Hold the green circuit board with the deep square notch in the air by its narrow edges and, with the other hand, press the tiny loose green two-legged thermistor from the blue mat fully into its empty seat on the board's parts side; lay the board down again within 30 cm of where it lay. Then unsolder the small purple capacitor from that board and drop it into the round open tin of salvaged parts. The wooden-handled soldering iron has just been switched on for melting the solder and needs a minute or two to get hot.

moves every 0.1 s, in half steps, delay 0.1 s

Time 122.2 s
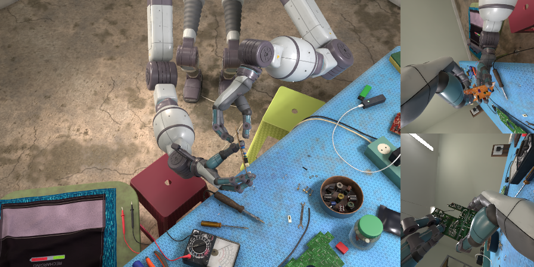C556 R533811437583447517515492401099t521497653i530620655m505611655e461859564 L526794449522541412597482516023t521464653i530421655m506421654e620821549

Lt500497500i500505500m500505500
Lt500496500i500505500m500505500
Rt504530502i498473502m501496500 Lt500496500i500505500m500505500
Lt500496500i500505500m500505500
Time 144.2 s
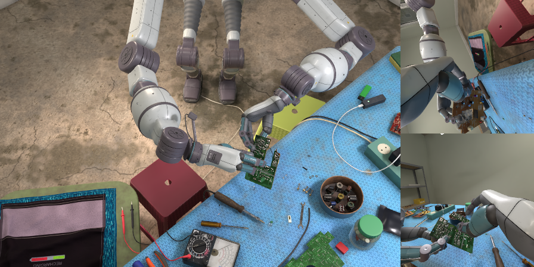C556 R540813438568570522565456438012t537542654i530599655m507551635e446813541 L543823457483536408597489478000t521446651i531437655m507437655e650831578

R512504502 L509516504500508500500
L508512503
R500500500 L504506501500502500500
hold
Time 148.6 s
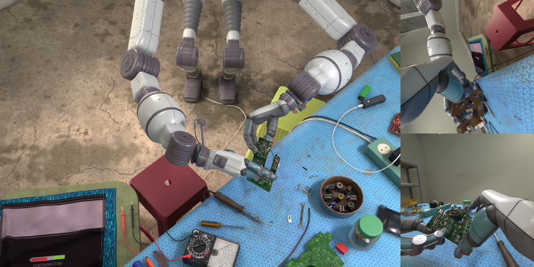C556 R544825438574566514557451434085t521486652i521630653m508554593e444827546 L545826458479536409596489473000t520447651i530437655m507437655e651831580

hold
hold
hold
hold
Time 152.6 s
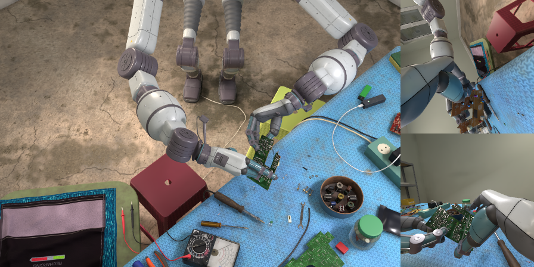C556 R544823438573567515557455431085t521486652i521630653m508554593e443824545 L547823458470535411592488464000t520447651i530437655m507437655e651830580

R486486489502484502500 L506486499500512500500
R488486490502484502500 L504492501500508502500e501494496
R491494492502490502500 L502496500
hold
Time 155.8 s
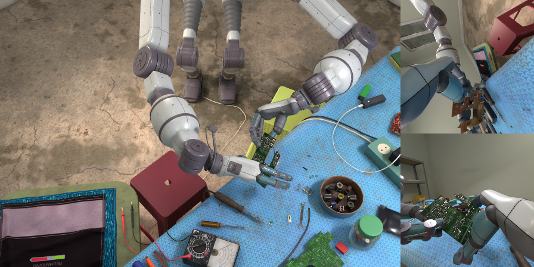C556 R553830438569568524564457437119t521480648i530636649m506638649e457820543 L548820458463535414590489457000t520446651i530437655m507437655e651829579

Rt500503501i500497502m500498501
Rt500499500i500501500m500500499
Rm500501499
Rt500499501i500499501m500498502
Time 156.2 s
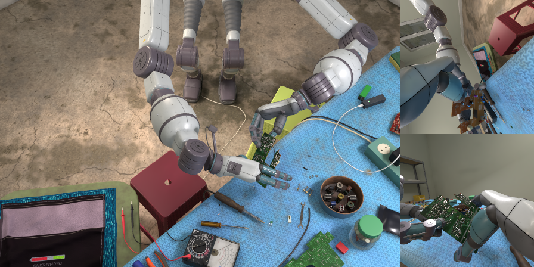C556 R553830438569568524564457437119t521479648i530637649m506638650e457820543 L548820458463535414590489457000t520446651i530437655m507437655e651829579

R501502506t500505503i500494503m500494504
R502504511t500509505i500491505m500490505e486508501
Ri500490504m500489503
Rt501500499i500500499m500489501
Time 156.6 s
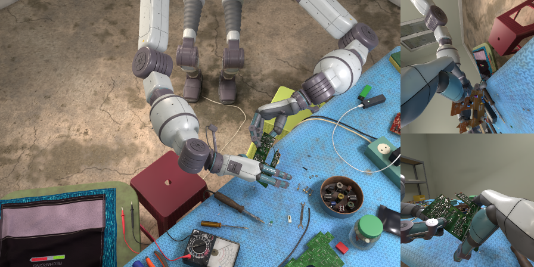C556 R554830439569568524564457437119t521482650i530633652m506631654e455820543 L548820459463535414590489457000t521446651i530437655m507437655e651829579

R502502502500498500500i500501499m500489500
Rm500490500
Rt500502501i500500501m500502500
Rt500506502i500496501m500504500
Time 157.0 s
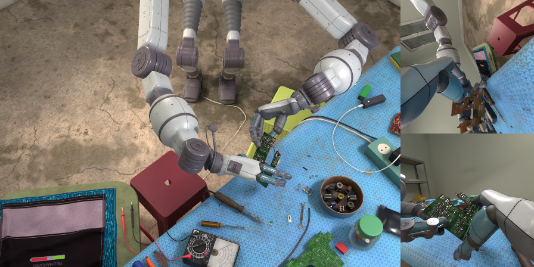C556 R554830439569568525565457437119t522482649i530634651m506617654e455820543 L548820458463535414590489457000t521446651i530437655m507437655e651829579

hold
Ri500496501
Rt500503501i500498501m500499500
hold
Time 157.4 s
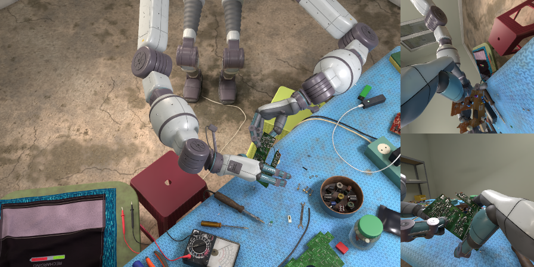C556 R554830439569568525565457438119t522487651i530631652m506622654e455820543 L548820458463535414590489457000t521446651i530437655m507437655e651829579

hold
hold
Ri500497501
hold
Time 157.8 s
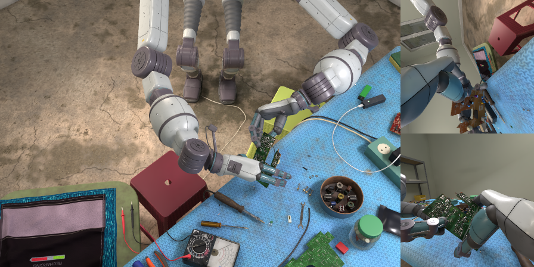C556 R554830439569568525565457438119t522487651i530632652m506621654e455820543 L548820458463535414590489457000t521446651i530437655m507437655e651829579

hold
L500500500500502500500
hold
hold
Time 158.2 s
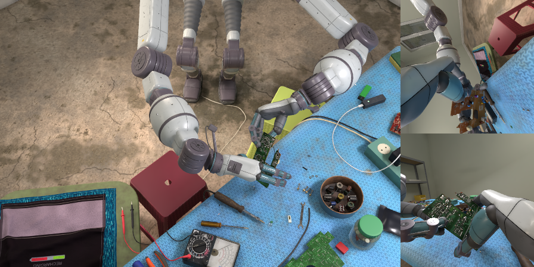C556 R554830439569568525565457438119t522487651i530631652m506621654e455820543 L548820458463535414590489457000t521446651i530437655m507437655e651829579

hold
hold
Rt499501500
Ri500497501
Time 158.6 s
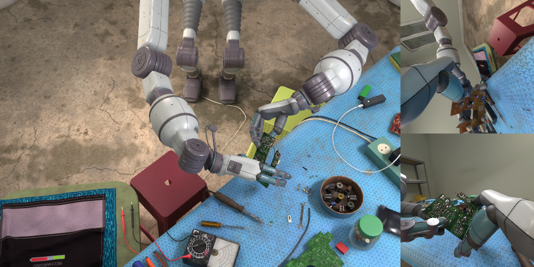C556 R554830439569568525565457438119t522487651i530631652m506621654e455820543 L548820458463535414590489457000t521446651i530437655m507437655e651829579

hold
hold
hold
hold
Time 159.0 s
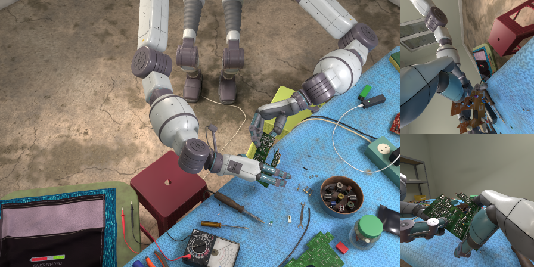C556 R554830439569568525565457437119t521487651i530631652m506621654e455820543 L548820458463535414590489457000t521446651i530437655m507437655e651829579

hold
hold
Ri500498501
Rt500501500i500499500
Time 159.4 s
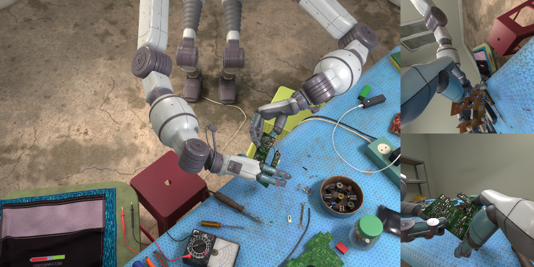C556 R554830439569568525565457437119t521487651i530631652m506621654e455820543 L548820458463535414590489457000t521446651i530437655m507437655e651829579

Rt500499500i500500499
Ri500501499m500501500
Rt500499499i500502499m500502500
Rt500499499i500502499
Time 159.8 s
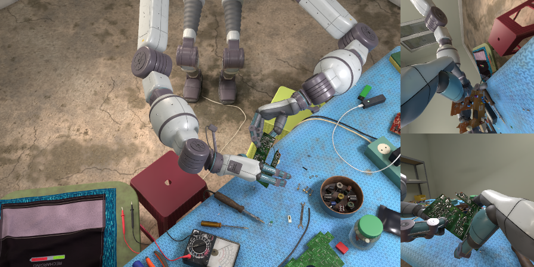C556 R554830439569568525565457438119t521485651i530631651m506622654e455820543 L548820458463535414590489457000t521446651i530437655m507437655e651829579

Rt500497498i500503499m500503500
Ri500502499
R500500500502500500500t500499499i500500501
R496498497506502503500t500499500i500500501m500503500
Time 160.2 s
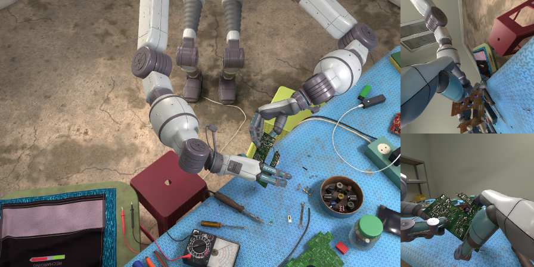C556 R554830439569568525565457438119t521482649i530634650m506625654e455820543 L548820458463535414589489457000t521446651i530437655m507437655e651829579

R493496495509502506500m500506500
R491496494511502506500t500500501m500508498
R494498497511502506500i500499500m500507498
hold
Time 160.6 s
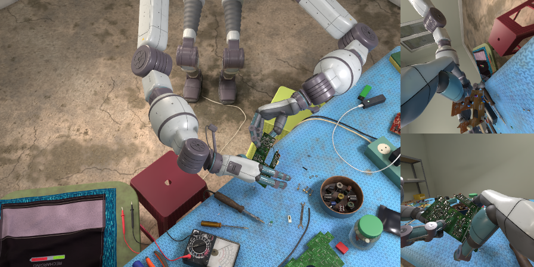C556 R552830438567569528566464434119t521482649i530634651m506632653e456817542 L548820458463535414589489457000t521446651i530437655m507437655e651829579

R498498500
Ri500501500
hold
Rt500501501i500499501m500497501
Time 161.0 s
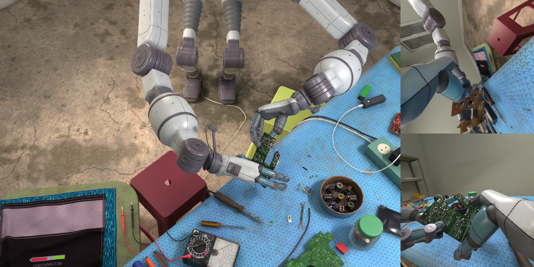C556 R552830438566569529566465433119t521483650i530634651m506635653e456816542 L548820458463535414589489457000t521446651i530437655m507437655e651829579

Rt500504502i500495502m500494502
Ri500494503
Rt500504502i500495502m500496501
Rt500503501i500499500m500496500
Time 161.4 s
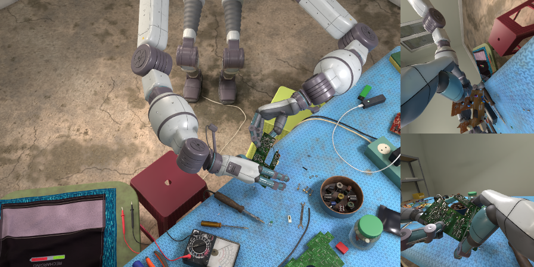C556 R552830438566569529566465433119t521485651i530630653m506629654e456816542 L548820458463535414589489457000t521446651i530437655m507437655e651829579

Rt500499499i500502499m500495500
Rm500495500
Rt500498499m500495500
Rt500498500m500495500
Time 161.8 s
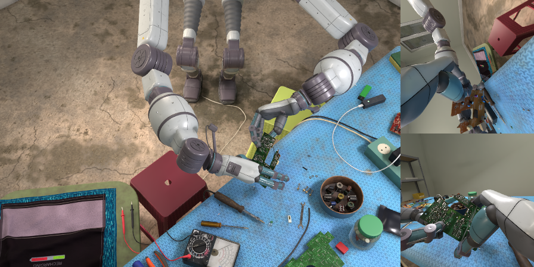C556 R552830438566569529566465433119t521485651i530631653m506623654e456816542 L548820458463535414589489457000t521446651i530437655m507437655e651829579

Rt500499500i500501500m500495500
Rm500495500
Rm500495500
Rm500495500
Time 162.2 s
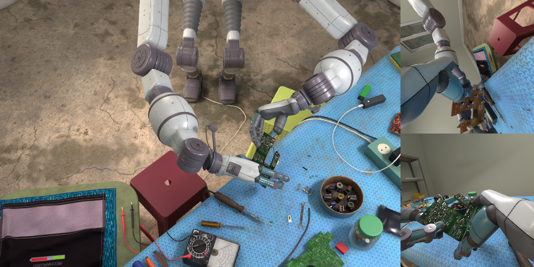C556 R552830438566569529566465433119t521484651i530633652m506617654e456816542 L548820458463535414589489457000t521446651i530437655m507437655e651829579

Rm500495500
Rm500495500
Rm500495500
Rm500495500
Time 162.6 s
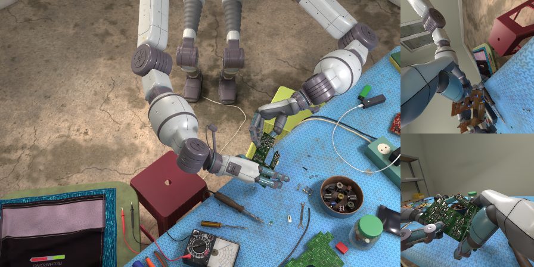C556 R552830438566569529566465433118t521484651i530633652m506611654e456816542 L548820459463535414589489457000t521446651i530437655m507437655e651829579

Rm500495500
Rm500495500
Rm500495500
Rm500495500
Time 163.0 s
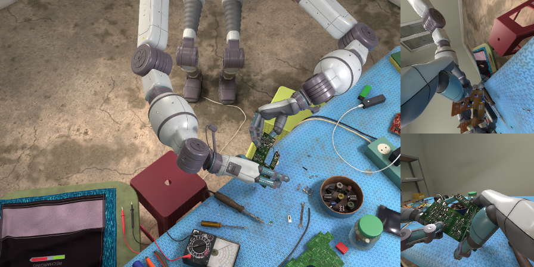C556 R552830438566569529566465433114t521484651i530633652m506604654e456816542 L548820459463535414589489457000t521446651i530437655m507437655e651829579

Rm500495500
Rm500495500
Rm500495500
Rm500495500
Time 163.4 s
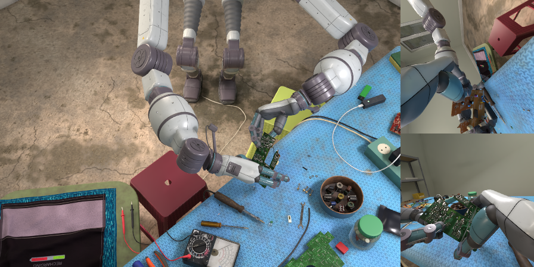C556 R552830438566569529566465433112t521484650i530633652m506598654e456816542 L548820459463535414589489457000t521446651i530437655m507437655e651829579

Rm499495500
Rm499495500
Rm500495500
Rm500495500
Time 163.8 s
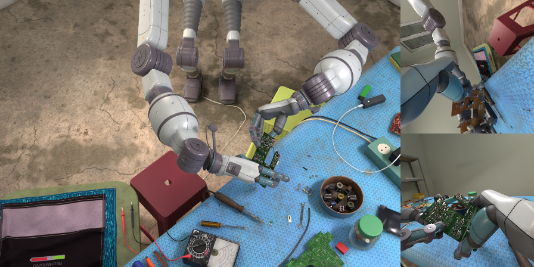C556 R552830438566569529566465433109t521484650i530633652m505592654e456816542 L548820459463535414589489457000t521446651i530437655m507437655e651829579

Rm500495500
Rm500495500
Rm500495500
Rm500495500
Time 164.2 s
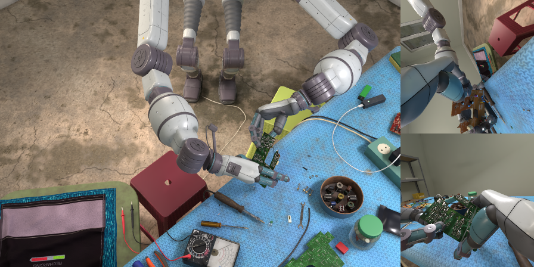C556 R552830438566569529566465433105t521484650i530633652m506585654e456816542 L548820459463535414589489457000t521446651i530437655m507437655e651829579

Rm500495500
Rm500495500
Rt500517504i500493502m500499499
Rt500530505i500485504m500496498
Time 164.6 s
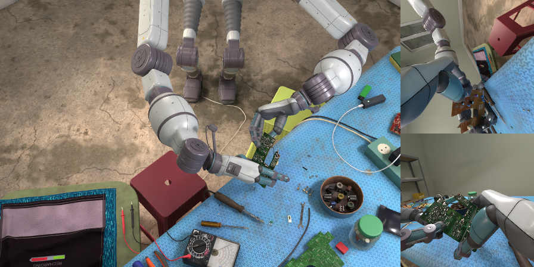C556 R552830438566569529566466433100t521486651i530631653m506581654e456816542 L548820459463535414589489457000t521446651i530437655m507437655e651829579

Rt501540504i500479505m501492496
Rt501537503i500482504m501488496
Rt501536503
Ri499486503m500491497
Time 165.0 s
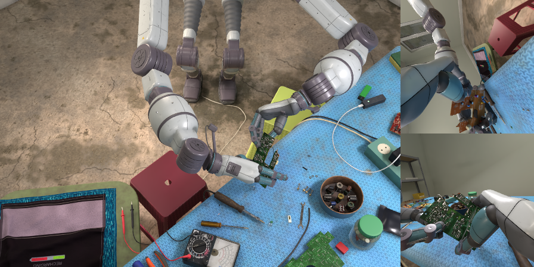C556 R552829438566569530566466433090t521492653i530623655m506580653e456816541 L548820458463535414589489457000t520446651i530437655m507437655e651829579

Rm500492498
hold
hold
hold
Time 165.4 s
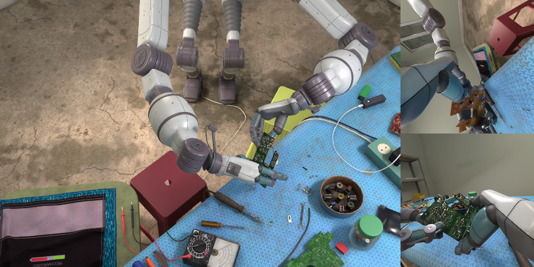C556 R552829438566569530566466433090t522491653i529623655m506579653e456816541 L548820458463535414589489457000t520446651i530437655m507437655e651829579

hold
hold
hold
Lt503482492i499516493m500509495
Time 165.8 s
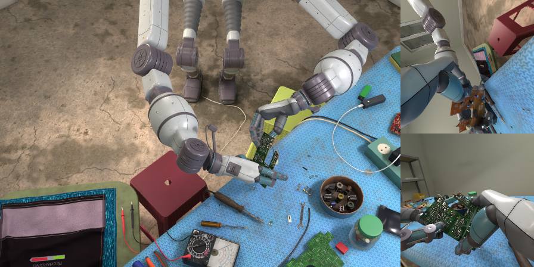C556 R552829438566569530566466433090t522491653i529623655m506579653e456816541 L548820458463535414589489457000t520446651i530437655m507437655e651829579

Ri500487503m500493499 Lt501495498i500505498m500503499
Lt500501500i499500500m500499500
Li499499500
Lt500501500i499499500m500499500
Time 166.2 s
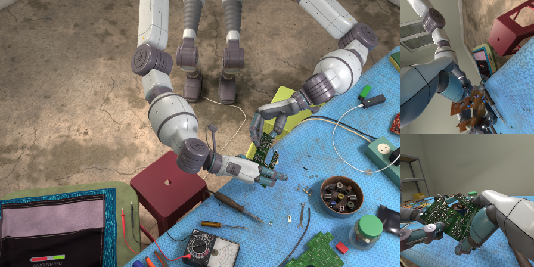C556 R552830438566569530566466433091t522491653i529625655m505580654e456816541 L548820459463535414589489457000t521448651i530435655m506436656e651829579

Lt500501500m500499500
Lt500504500i500497499m501497499
Lt500510501i500492500m501489500
Lt500516501i500487501m500487499
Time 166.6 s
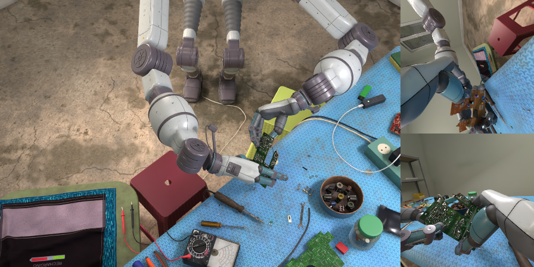C556 R552830438566569530566466433090t521492653i529624655m505580654e456816541 L548820458463535414589489457000t521450651i530433655m507433655e651829579

Lt499516501i500492500m499492499
Rt501518497i500489501m501493497 Lt500507501
Rt501511497i500490500m501493498 Lt500500501i500501499m499501500
Rt501521492i500478495m501480497 Lt500496500
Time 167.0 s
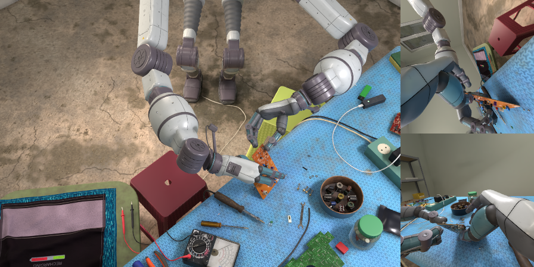C556 R552830438566569529566465433038t522530654i529606658m506570651e456816542 L548820458463535414589489457022t521466653i530423655m506423654e651829579

Ri500482495
Rt502522492i500478493m500486498
Rt503516495i500490497m500489496
Rt503509498i500499500m500491496
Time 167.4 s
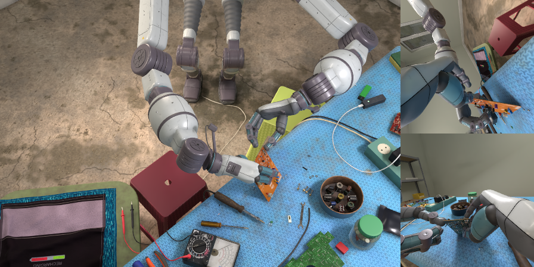C556 R552829438567569529566465433010t520540650i529578651m506562655e456816542 L548820459463535414589489457019t521463653i530424655m506424654e651829579

Rt504503500i500508502m501491496 Lt500498500
Rt503501500i500509502
Rt503500500m500492496
Rt503500500i500504501m500494497
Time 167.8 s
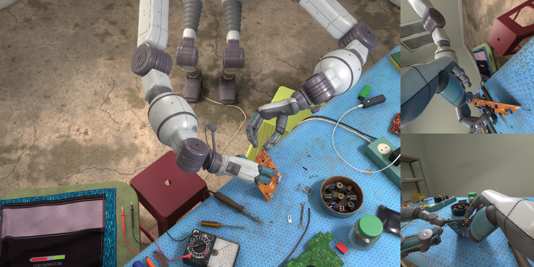C556 R552829438567569529566465433016t521537651i529587654m506561654e456816542 L548820459463535414589489457017t522461653i530424655m506424654e651829579

Rt503501500i501503500
Rm501496498 Lt500501501
Rt502502500i500502500
hold
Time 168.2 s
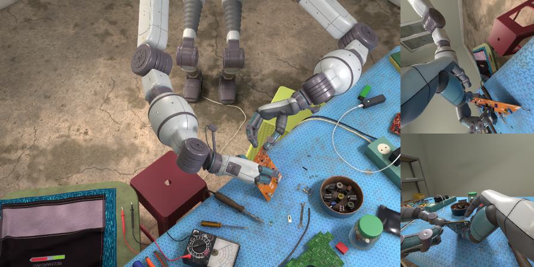C556 R552829438566569529566465433021t522534652i530590654m506560654e456816542 L548820459463535414589489457017t522461653i530424655m506424654e651829579

Lt500501500
L504504501497500495500t500503500i500498500m500498500
Rt501503500 L517512507489502484500t500506500i500496500m500496500
L525518509483504472500m500496500
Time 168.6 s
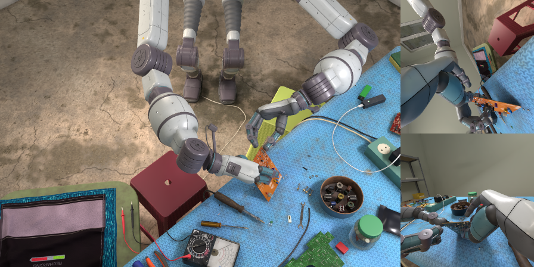C556 R552830438566569529566465433022t522533653i529591654m506559653e456816542 L549820459463534413589486457020t521463654i530423655m506423654e652828580

L526520501479506468500t500502500
L521520494479506468500t500499499
L520522491480504466500
L516520489481504468500
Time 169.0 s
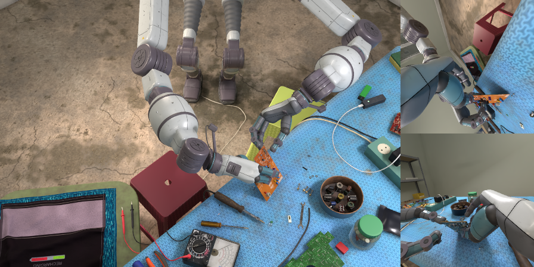C556 R552830438566569529566465433021t522534653i529591654m506559653e456816542 L554825459467528410581459458026t522466653i530420655m506420655e655825581

Rt499502499m500499500 L509516481485502473500
L502514476487502479500
L496508477492502486500
L493504481
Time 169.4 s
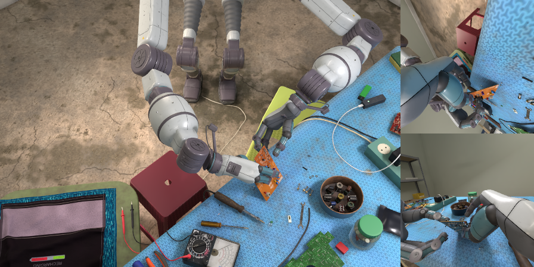C556 R552830438566569529566465433021t522534652i529591654m506559654e456816542 L555828454470524408570440462025t522465653i530420655m506420655e653824579

Rt500502500 L493500484
L494500489
Rt501502500 L496500491
hold
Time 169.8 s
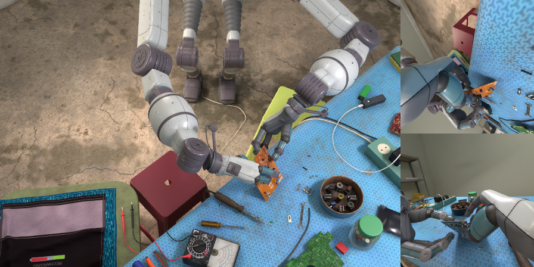C556 R552830438566569529566465433021t522534653i529591654m506559654e456816542 L554828451470524408570439462025t522465653i530420655m506420655e651825576

Rm500498499 L498500498
hold
Rt500499500i500501500m500499499
Rt501500500
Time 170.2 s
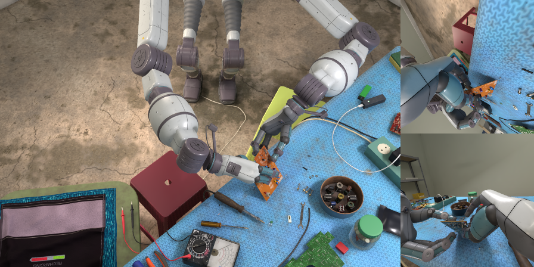C556 R552830438566569529566465433021t522534653i529591654m506559654e456816542 L554828451470524408570440462025t522465653i530420655m506420655e650825576

Rt500498500i500502500
hold
Lt500498500i500503500m500503500
Rm500504501 L502500502t500496500i500505500m500505500
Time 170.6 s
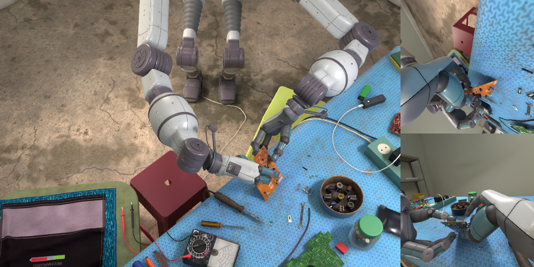C556 R552830438566569529566465433024t522532653i529593654m506559653e456816542 L554828451470524408570440462025t522465653i530420655m506420655e651825576

L503500505i500505500m500505500e507492505
Rt500501500 L502500502498500500500t500497501i500505500m500505500
Rt500502500i500499500m500501500 Lt500497501i500505500m500505500
Rt500503499 Lt500496500i500506500m500505500
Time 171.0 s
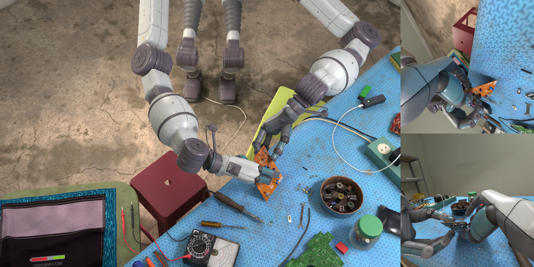C556 R552829438566569529566465433025t522532653i529593654m506562654e456816542 L554828451470523407570439462015t522461653i530426655m506426655e651824577

Ri500498500 Lt500494500i500506500m500505500
Rt500503499 Lt499494500i500506500m500506500
Rt500502500m500496499 Lt499495500i500505500m500506500
Lt500494500
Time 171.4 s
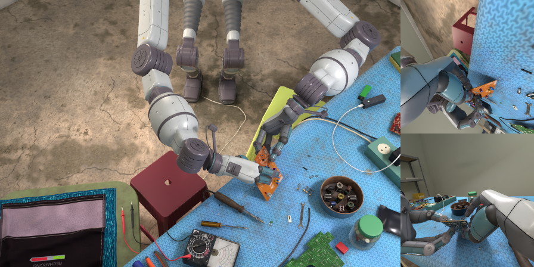C556 R552830438566569529566465433022t522535652i529591654m506562654e456816542 L554828451470523407570439462002t521455654i530433655m506433655e651824577

Rt500501500i500499500 Lt500497499i500502499m500501499
Rt500500501i500498500m500504500 Lt501486495i499510496m501504497
Rt500498501i500495501m499517503 Lt503475489i499517492m501508495
Rt500498501i500494501m500521501 Lt504469486i499521490m501510494
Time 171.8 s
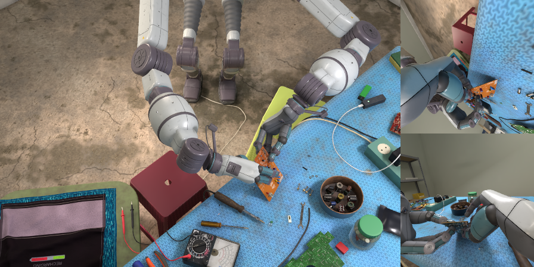C556 R552830438566569529566465433024t522534653i529589654m506567655e456816542 L554828451470523407570439462000t522452653i530435655m506434654e651824577

Rt500498500m500517499 Lm501510495
Rm500510499 Lm501511495
Rt500499500m500506500 Lm500510495
Rm500501500
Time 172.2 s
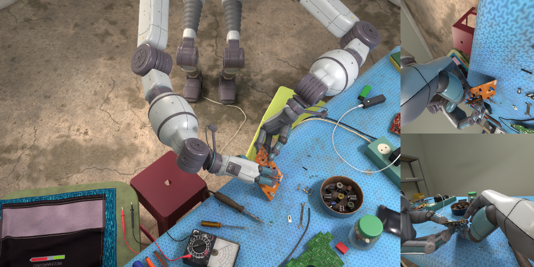C556 R552830438566569529566465433031t521533653i529584655m506584654e456816542 L554828451470523407570439462000t519452653i525436654m506435654e651824577

hold
hold
hold
hold
